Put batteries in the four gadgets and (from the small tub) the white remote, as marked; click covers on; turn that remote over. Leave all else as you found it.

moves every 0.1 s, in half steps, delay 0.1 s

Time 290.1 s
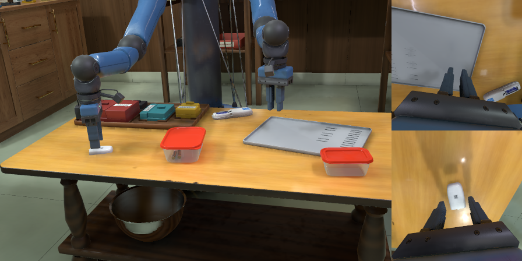C521 R420618543500600500510500400054e442558619 L557602559500600500415500553019e563552638

R502516501
hold
R500500500
R500500500500500500460
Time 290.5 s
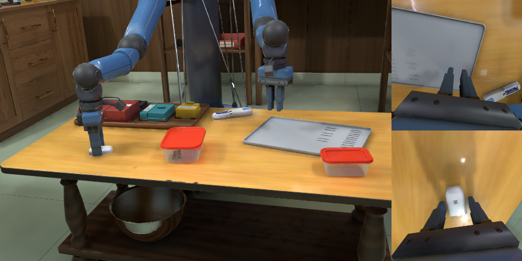C521 R420622543500600500510500400054e442558619 L557602559500600500415500553019e563552638

R500498500500500500460
R500498500500500500460
hold
hold
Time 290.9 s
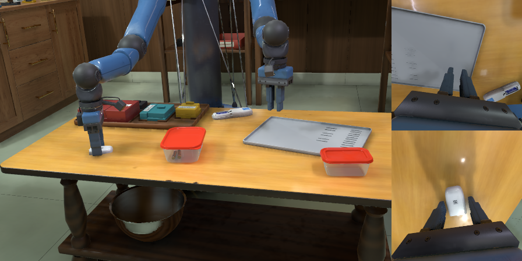C521 R420622543500600500510500400043e442558619 L557602559500600500415500553019e563552638

R500498500498500499460
R500498500498500499490
R499500502500500500490
R500498500500500500490
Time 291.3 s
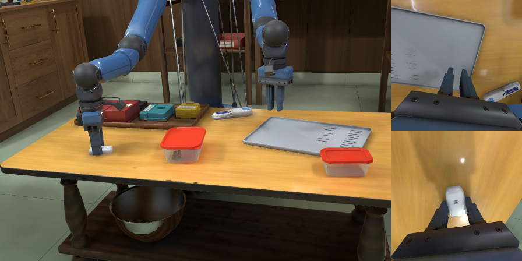C521 R420622543500600500510500401042e442559620 L557602559500600500415500553019e563552638

R500498500
hold
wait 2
R500496500 L500496500
R500486500e501484498 L500486500e500486500
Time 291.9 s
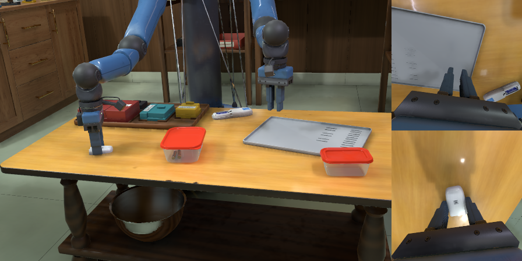C521 R420621543500600500510500401042e442559620 L557602559500600500415500553019e563552638

R500470500e501468498 L500470500e500470500
R500456500e501458498 L499456502e500460500
R499448502e500458500 L499448502e500458500
R499448502e500458500 L500448500e501456498
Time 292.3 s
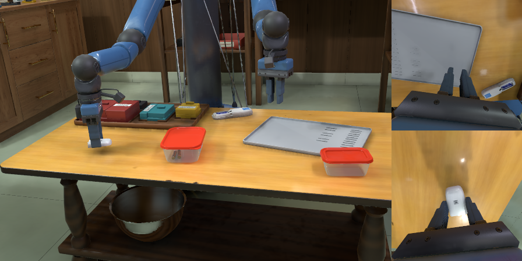C521 R420613543500600500510500401042e442551620 L557593559500600500415500553019e563544638

R500454500e500458500 L500454500e500456500
R500456500e501456498 L500456500e500458500
R500458500e501458498 L500460500e500460500
R499462502e500460500 L500462500e500460500
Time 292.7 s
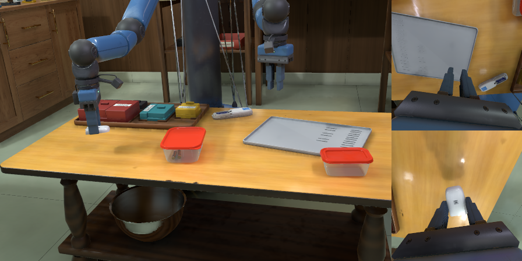C521 R420603543500600500510500401042e442542620 L557583559500600500415500553019e563535638

R499460502e500458500 L500460500e500460500
R500456500e500458500 L500456500e500458500
R500458500e501458498 L499458502e500460500
R500468500e501456498 L499468502e499462502
